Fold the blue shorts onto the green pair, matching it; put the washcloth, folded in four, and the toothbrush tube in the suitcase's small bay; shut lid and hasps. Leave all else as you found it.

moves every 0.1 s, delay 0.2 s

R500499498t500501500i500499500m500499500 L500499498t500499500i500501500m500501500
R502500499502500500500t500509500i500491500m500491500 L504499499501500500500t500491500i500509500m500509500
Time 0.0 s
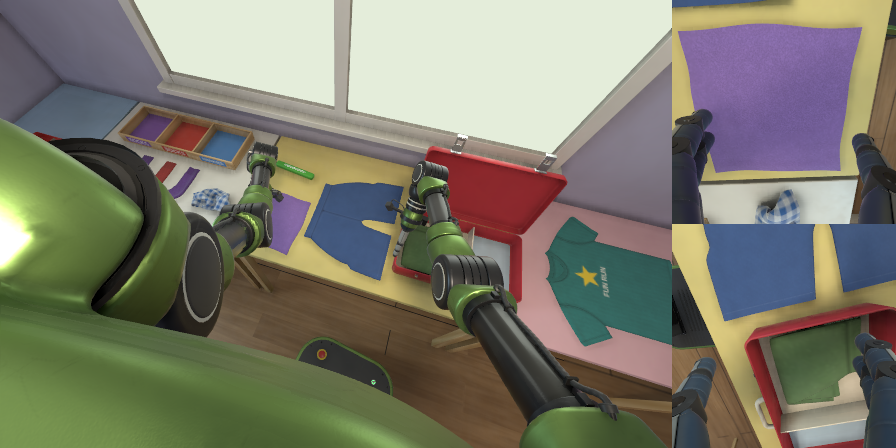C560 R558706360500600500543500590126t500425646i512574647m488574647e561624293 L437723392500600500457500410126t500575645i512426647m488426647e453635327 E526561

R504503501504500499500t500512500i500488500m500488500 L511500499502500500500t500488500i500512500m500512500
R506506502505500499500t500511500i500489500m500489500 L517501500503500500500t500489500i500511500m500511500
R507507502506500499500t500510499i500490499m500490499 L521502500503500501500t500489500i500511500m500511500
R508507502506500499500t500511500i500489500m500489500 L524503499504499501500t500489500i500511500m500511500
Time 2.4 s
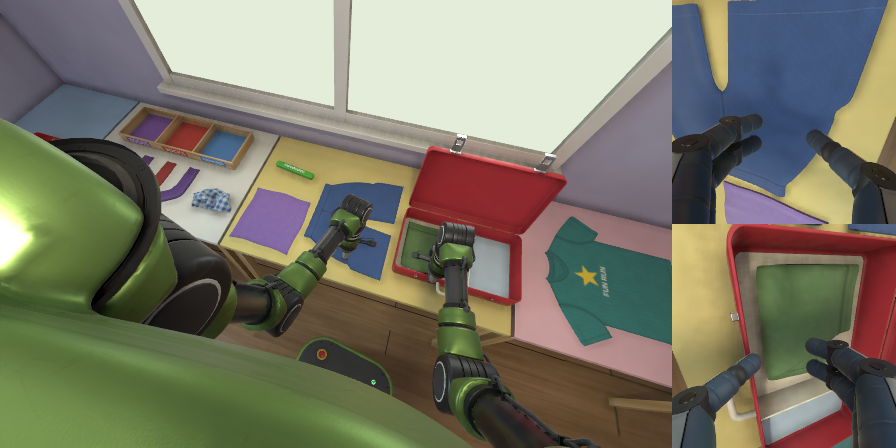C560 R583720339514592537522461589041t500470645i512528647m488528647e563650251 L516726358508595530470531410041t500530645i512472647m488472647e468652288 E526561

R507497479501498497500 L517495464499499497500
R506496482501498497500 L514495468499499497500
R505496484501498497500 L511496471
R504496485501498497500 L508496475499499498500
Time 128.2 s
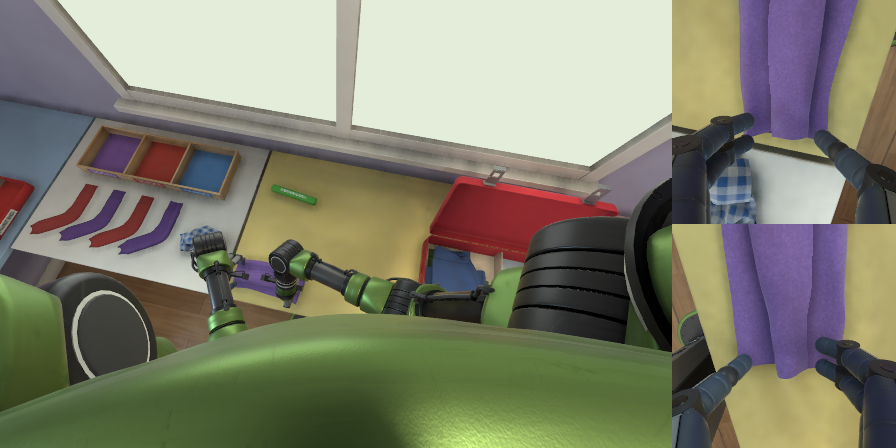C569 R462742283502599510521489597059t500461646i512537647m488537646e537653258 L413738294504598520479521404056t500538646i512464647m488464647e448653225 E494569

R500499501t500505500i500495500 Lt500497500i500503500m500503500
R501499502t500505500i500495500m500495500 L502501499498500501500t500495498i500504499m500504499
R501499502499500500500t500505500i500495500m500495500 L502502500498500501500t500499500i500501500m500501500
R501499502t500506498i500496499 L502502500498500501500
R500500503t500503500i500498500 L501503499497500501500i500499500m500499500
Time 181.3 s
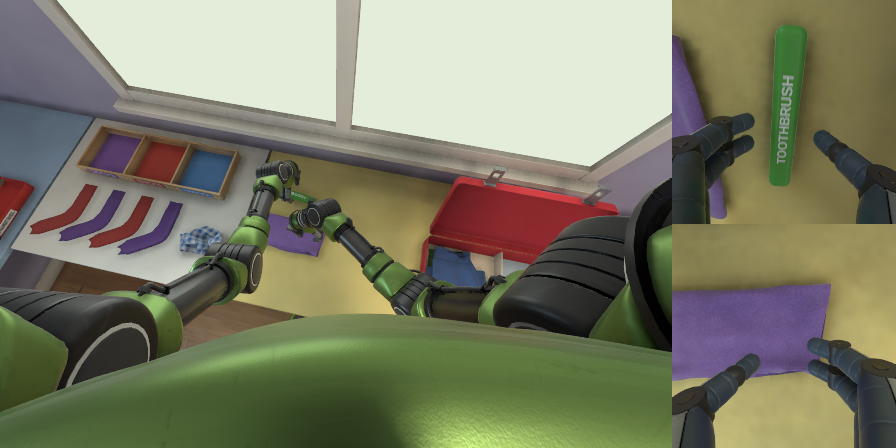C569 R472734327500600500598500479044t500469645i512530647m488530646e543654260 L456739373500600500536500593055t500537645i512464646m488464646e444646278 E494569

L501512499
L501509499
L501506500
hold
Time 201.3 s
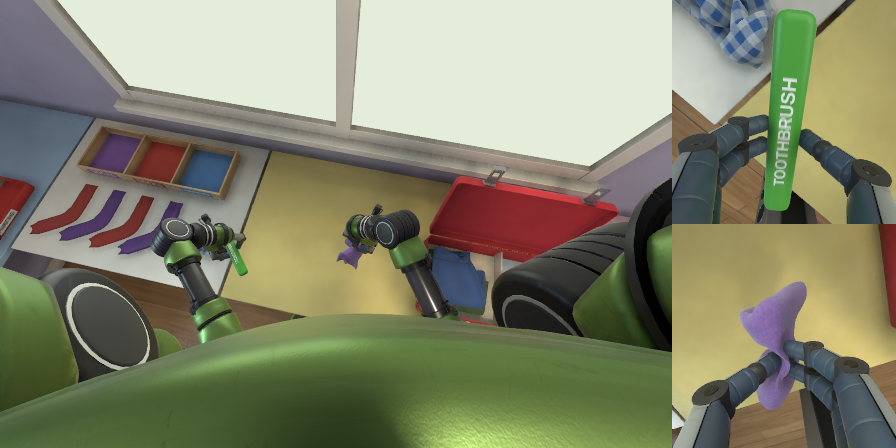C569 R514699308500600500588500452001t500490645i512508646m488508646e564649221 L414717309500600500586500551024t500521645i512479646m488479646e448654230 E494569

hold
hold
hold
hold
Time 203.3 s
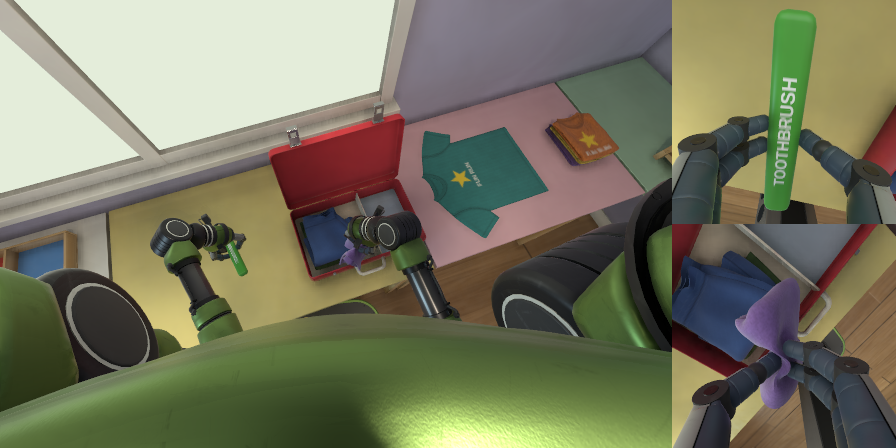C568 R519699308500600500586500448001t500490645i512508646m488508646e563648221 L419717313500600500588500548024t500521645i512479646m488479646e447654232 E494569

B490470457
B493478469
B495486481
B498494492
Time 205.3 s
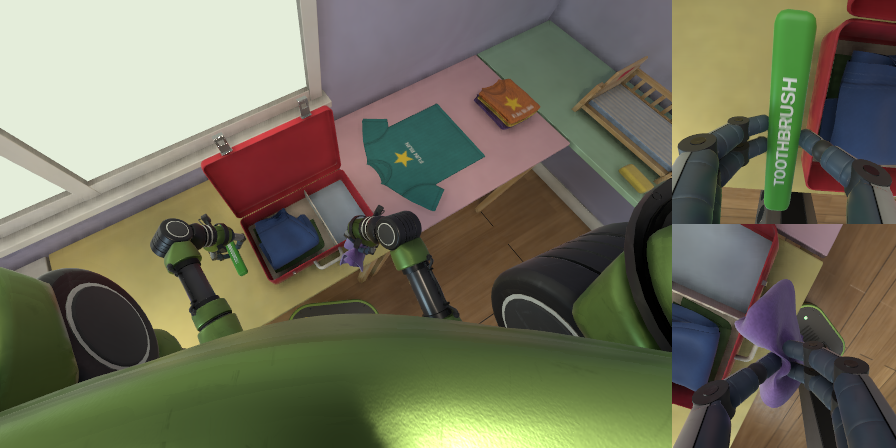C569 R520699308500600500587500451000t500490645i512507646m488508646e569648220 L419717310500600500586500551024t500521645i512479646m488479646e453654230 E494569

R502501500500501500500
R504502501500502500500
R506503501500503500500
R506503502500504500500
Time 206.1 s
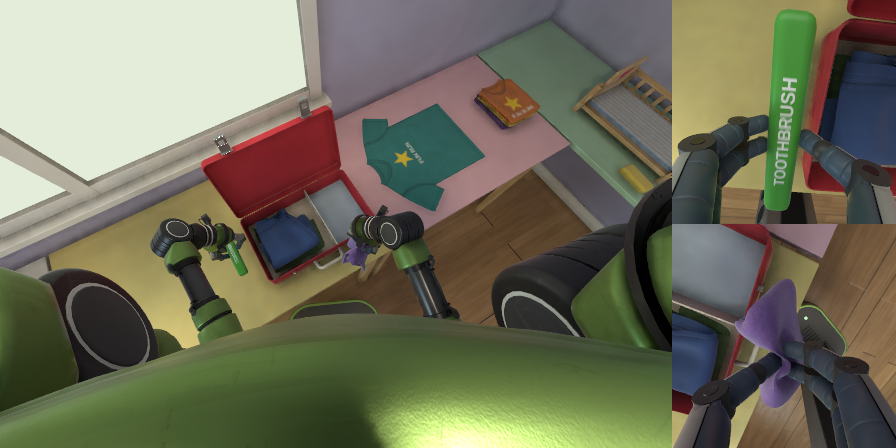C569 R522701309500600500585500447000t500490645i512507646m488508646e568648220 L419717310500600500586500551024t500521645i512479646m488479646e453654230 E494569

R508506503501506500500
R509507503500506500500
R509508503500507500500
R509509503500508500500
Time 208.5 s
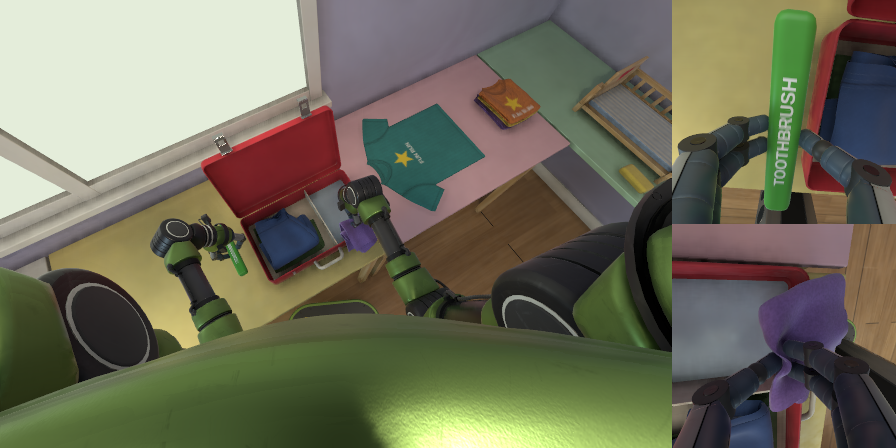C569 R517723338513598482558478421000t500490644i512508646m488508646e554655254 L419717309500600500586500551024t500521645i512479646m488479646e453654230 E494569

R494509510498500499500
R495508508499500499500
R496507508
R496507506
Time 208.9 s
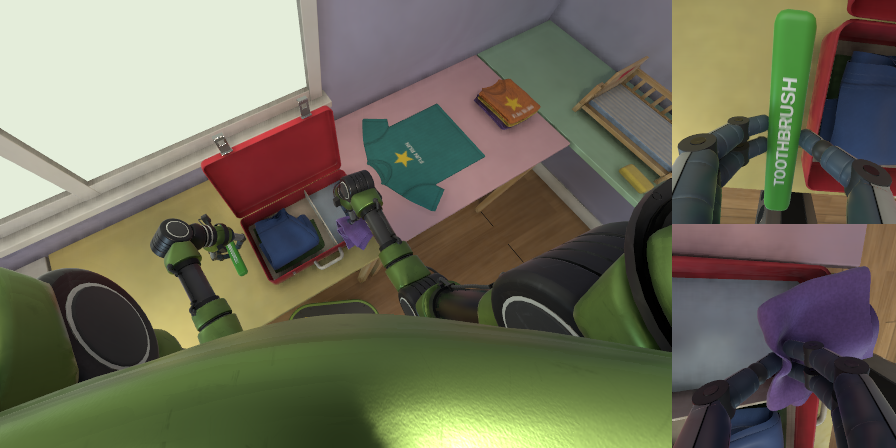C569 R514727342515597479557474422000t500490644i512508646m488508646e551654262 L419717309500600500586500551024t500521645i512479646m488479646e454654230 E494569

R496506506500500500500
R497506505
R498505505
R498505504
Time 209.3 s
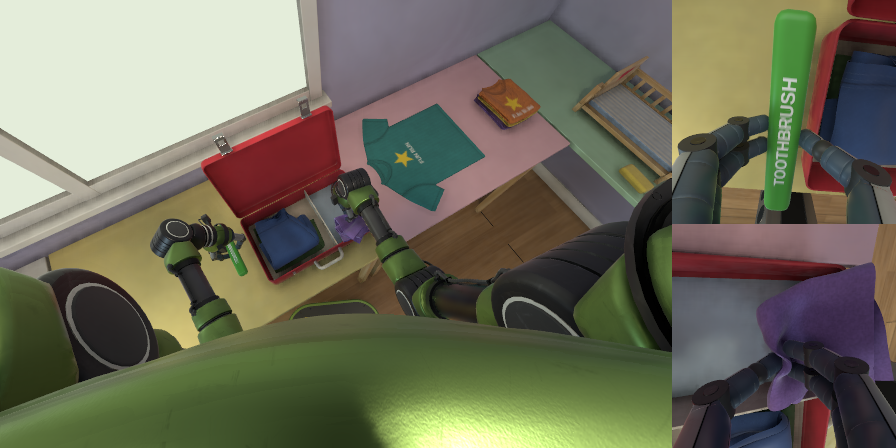C569 R513730345516596478557473422000t500490644i512508646m488508647e549653266 L419717309500600500586500551024t500521645i512479646m488479646e454654230 E494569

hold
hold
hold
hold
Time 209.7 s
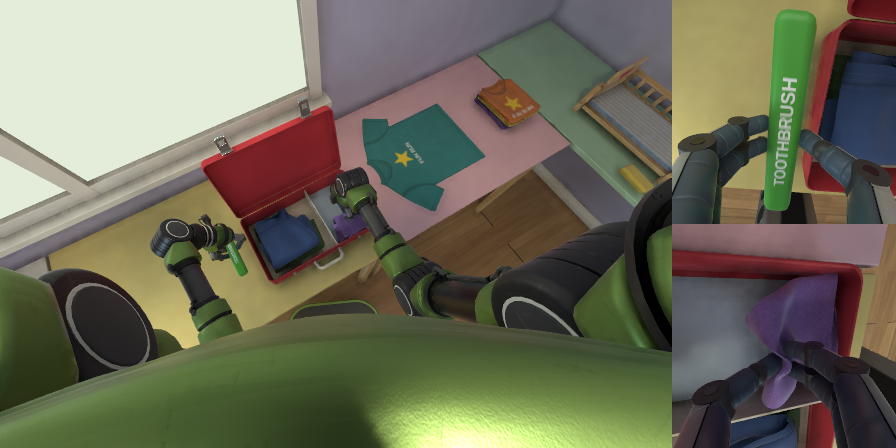C569 R512732346516596478557473422000t500491644i512508646m488508647e548653268 L419717309500600500586500551024t500521645i512479646m488479646e454654230 E494569

R499500501
R499502502
R498503504
R497504505
R496505507
R495507508501500501500
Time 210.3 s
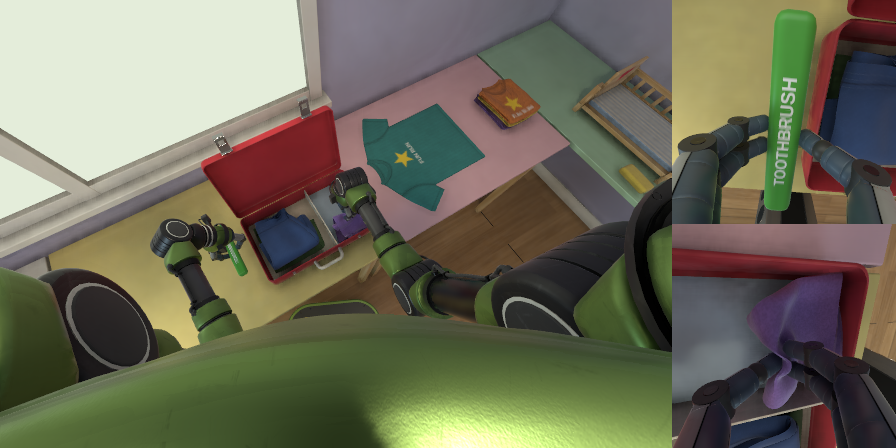C569 R512732347516596478557473423000t500491644i512508646m488508647e548653269 L419717309500600500586500551024t500521645i512479646m488479646e454654230 E494569

R494508509502500501500
R494508511502500501500
R494509511502500502500
R494509512503501502500
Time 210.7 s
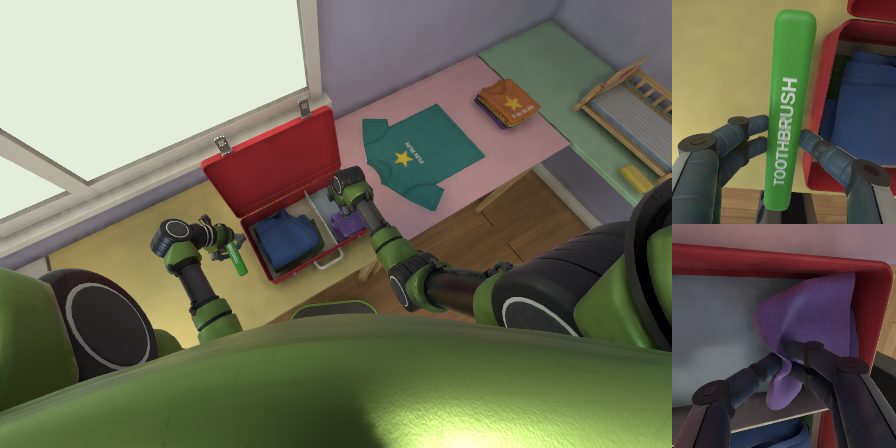C569 R510735350515597479557474422000t500490644i512508646m488508647e546652273 L419717309500600500586500551024t500521645i512479646m488479646e454654230 E494569

R494508511504501502500
R494507509504500502500
R495506508503500503500
R496505506503500502500
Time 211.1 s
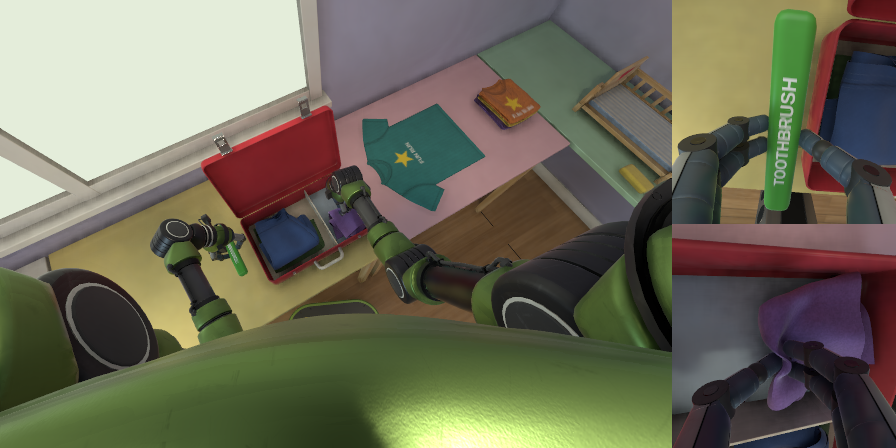C569 R507738354513597482557478421000t500490644i512508646m488508647e544650277 L419717309500600500586500551024t500521645i512479646m488479646e454654230 E494569

R498504505502500502500
R498503503502500501500
hold
hold
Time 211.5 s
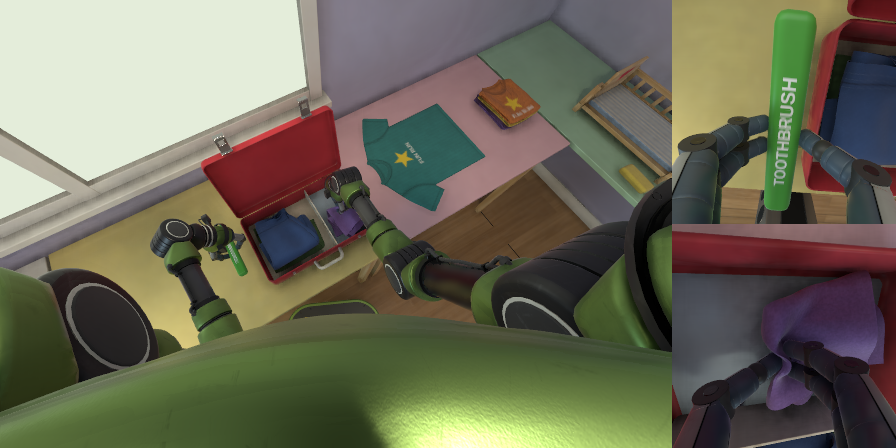C569 R505741358511598485558482421000t500490644i512508646m488508646e543650279 L419717309500600500586500551024t500521645i512479646m488479646e454654230 E494569

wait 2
R500500501500500501500
R500500502501500501500
R499500504502500502500
R498500505503500502500
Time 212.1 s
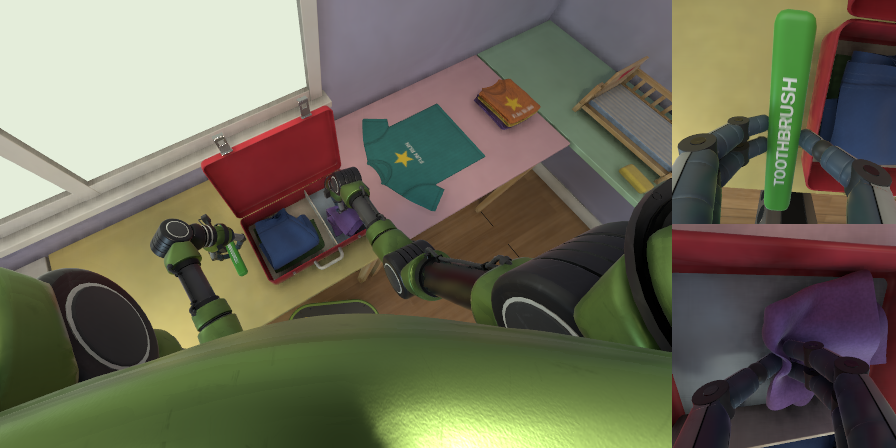C569 R505741358510599486558483420000t500490644i512508646m488508646e543650279 L419717309500600500586500551024t500521645i512479646m488479646e454654230 E494569

R497500507504500503500
R496500508504500503500
R496500508504500503500
R497500507504500502500
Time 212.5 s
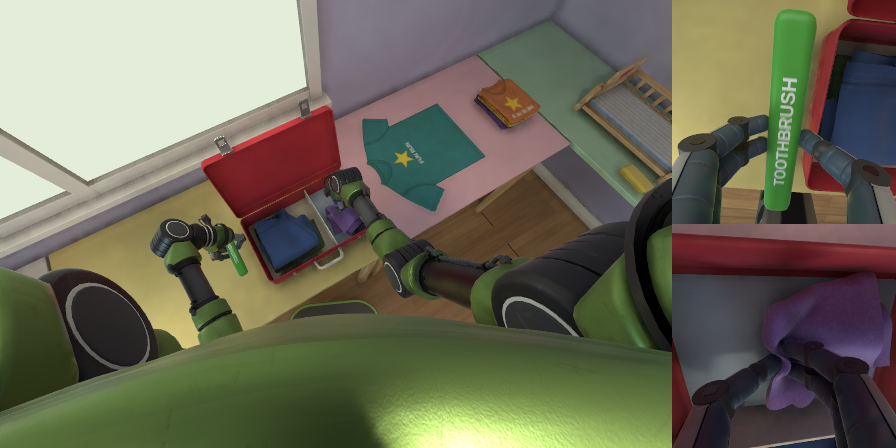C569 R504741360508599489559487420000t500490644i512508646m488508646e543649280 L419717309500600500586500551024t500521645i512479646m488479646e454654230 E494569

R498500505503500502500
R499500503502500502500
hold
R500500500
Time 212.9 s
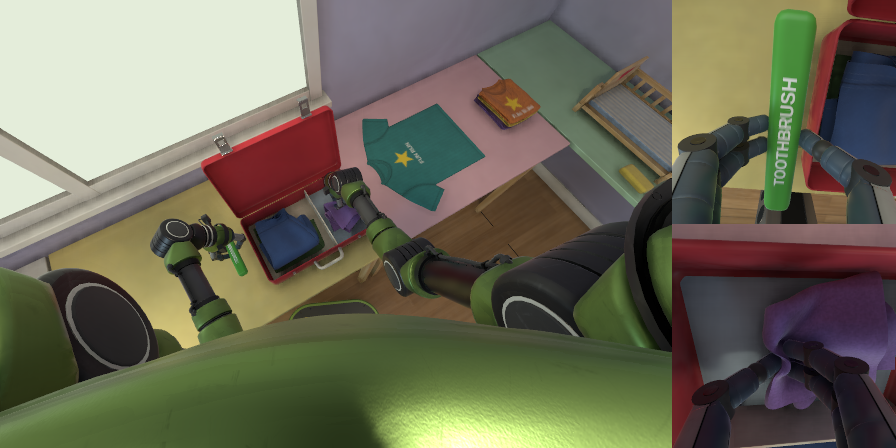C569 R503741363505600493559492420000t500490644i512508646m488508646e543649280 L419717309500600500586500551024t500521645i512479646m488479646e454654230 E494569

hold
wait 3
R500500500501500500500
R499500501501500501500t500506497i500496498m500495497
R499500502502500501500t500493500i500509500m500508500
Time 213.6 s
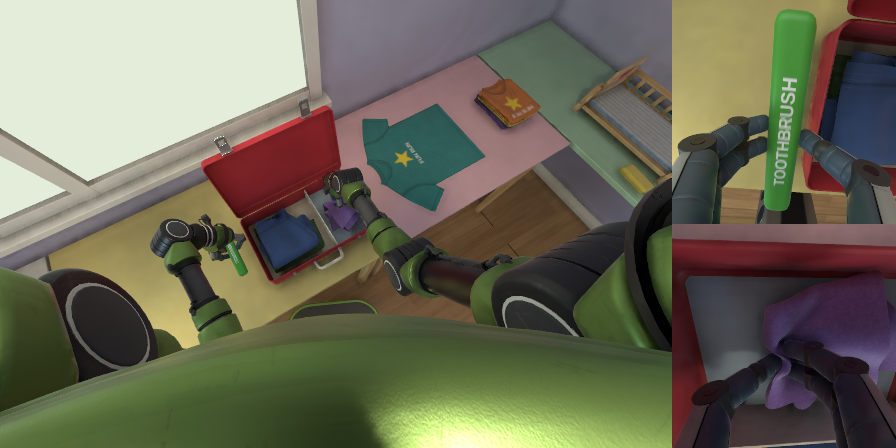C569 R502741364504600494559493420000t500490644i512507646m488508646e543649281 L419717309500600500586500551024t500521645i512479646m488479646e454654230 E494569

R499499503502500502500t500484501i500517501m500517500
R499499502t500483501i500518501m500518500
R499499502502500502500i500517501m500517500
R499500502t500495500i500512500m500512500
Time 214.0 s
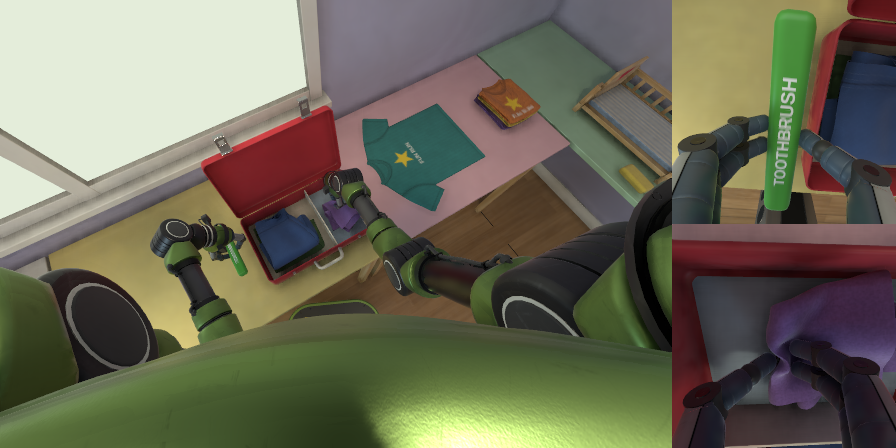C569 R502741365502600496559496420019t500480645i512517646m488517646e543649281 L419717309500600500586500551024t500521645i512479646m488479646e454654230 E494569

R499500502502500501500i500509500m500509500
R499500502502500501500i500505500
R499499502502500501500i500502500m500502500
R499499501i500500501m500500501
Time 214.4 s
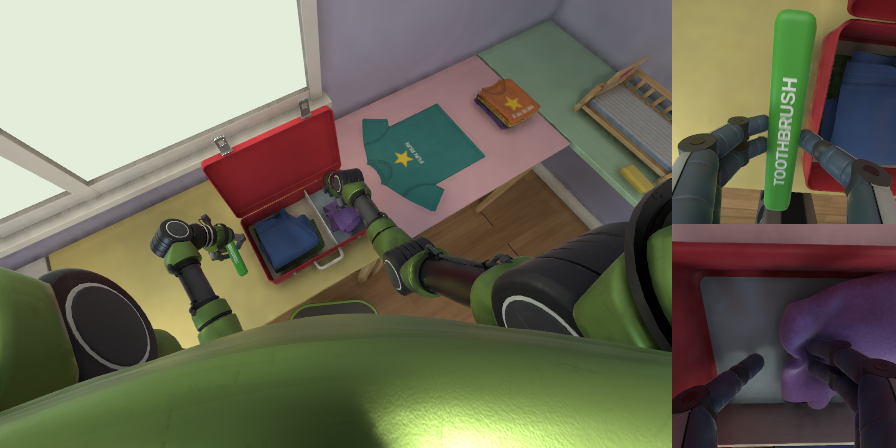C569 R501741366501600498559498419041t500472645i512531646m488531646e543649281 L419717309500600500586500551024t500521645i512479646m488479646e454654230 E494569

R499498502501500501500i500498501m500498501
R499497502i500497501m500496501
R500495501i500496500m500495500
R500494499i500496500
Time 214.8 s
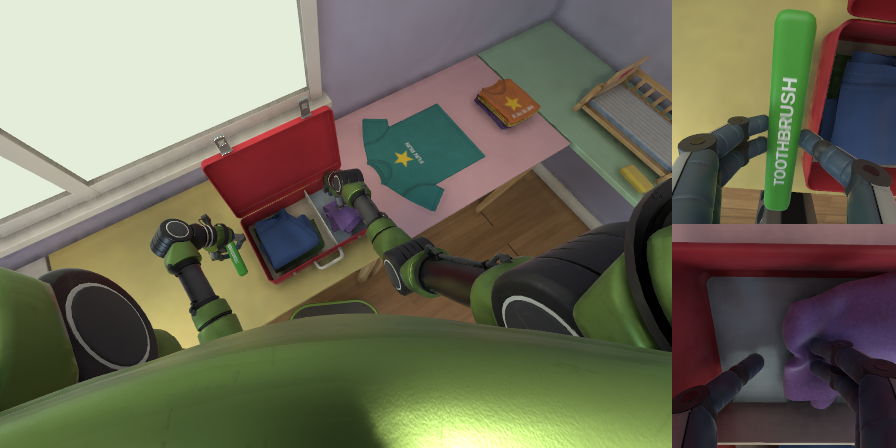C569 R501741367500600500559500420042t500472645i512531647m488531647e543649281 L419717309500600500586500551024t500521645i512479646m488479646e454654230 E494569

R501492497i500496499
R501489496m500498500
R501486495
R502483494i500499500
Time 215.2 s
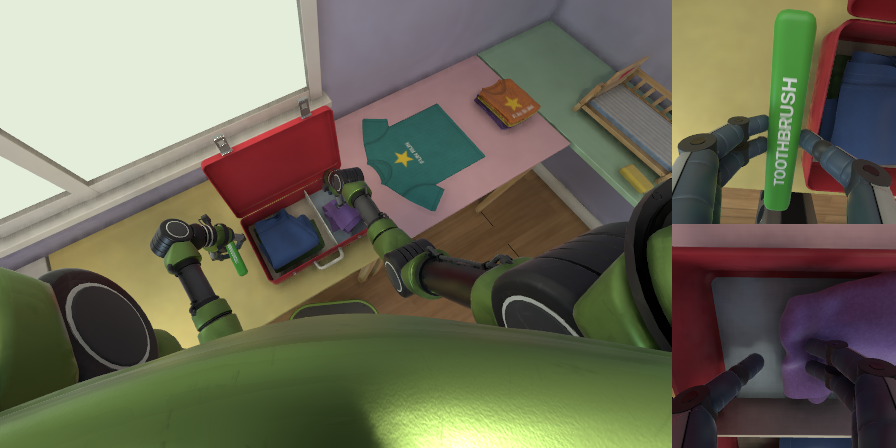C569 R501739366500600500559500419038t500472645i512527647m488527647e543649280 L419717309500600500586500551024t500521645i512479646m488479646e454654229 E494569

R503481493
R505478492
R506477490
R508477490
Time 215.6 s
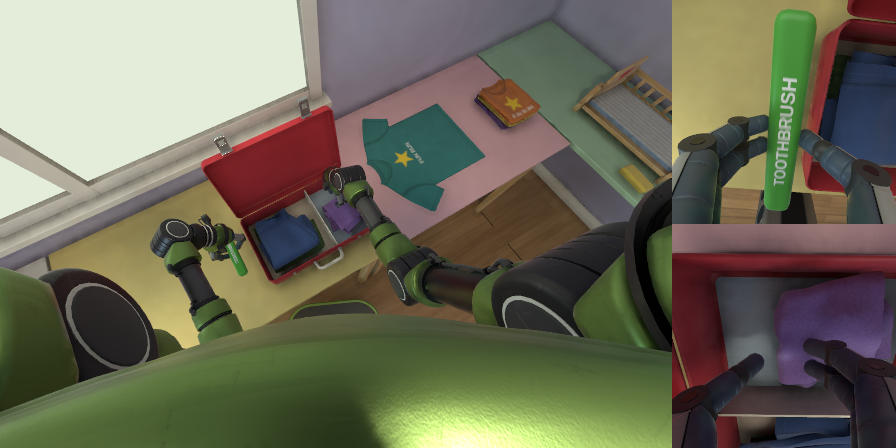C569 R501734365500600500559500419037t500472645i512526646m488526647e545651276 L419717309500600500586500551024t500521645i512479646m488479646e454654230 E494569

R508479490
R508482492
R507485492
R506488494
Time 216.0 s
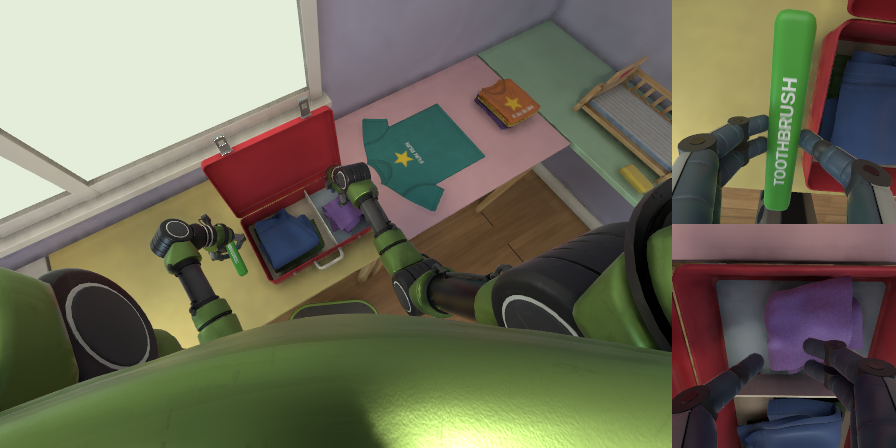C569 R504725361500600500559500419036t500472645i512526646m488526647e548653270 L419717309500600500586500551024t500521645i512479646m488479646e454654230 E494569

R505491495
hold
hold
hold
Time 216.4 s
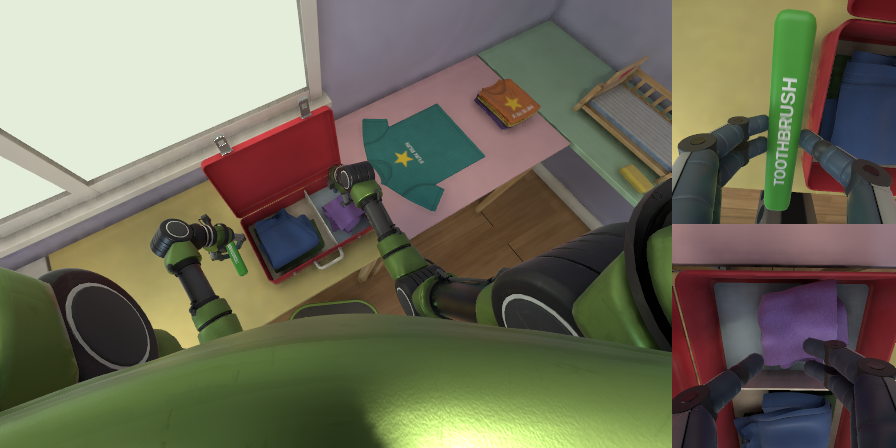C569 R506722360500600500559500419036t500472645i512526646m488526647e549653267 L419717309500600500586500551024t500521645i512479646m488479646e454654230 E494569

hold
R501500499t500491500i500509500m500509500
R500501498t500483500i500517500m500517500
Rt500476500i500525500m500525500
R500502498500499500500t500474500i500527500m500527500
R501502498t500474500i500524500m500528499
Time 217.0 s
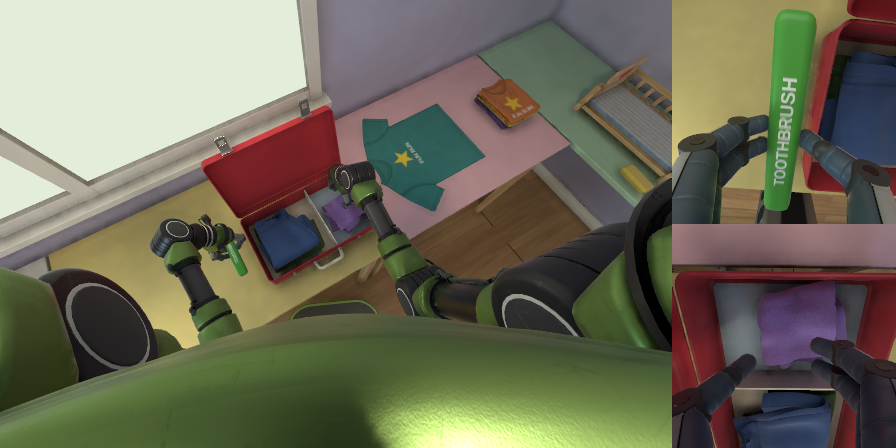C569 R506721359500600500559500419051t500465645i512533647m488533647e550653266 L419717309500600500586500551024t500521645i512479646m488479646e454654230 E494569

R501503497500499500500t500477500i500521500m500524499
R500503497500499500500t500485500
R500504497t500492500i500510500m500508500
R500504497500498500500
